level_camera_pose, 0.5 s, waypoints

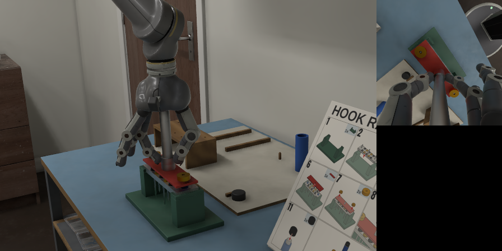R -65 404 1065, 0 100 0, -98 0 21, 23, tips 0 -24 176, 30 95 176, 0 22 178, -30 95 176. Base. Camera 540, -2 31 95, 100 5 0
R484601516500600500402500521023t500500500i500500500m500500500r500500500 B500500500

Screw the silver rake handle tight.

R484601516500600501408500539008t500505498m500493498
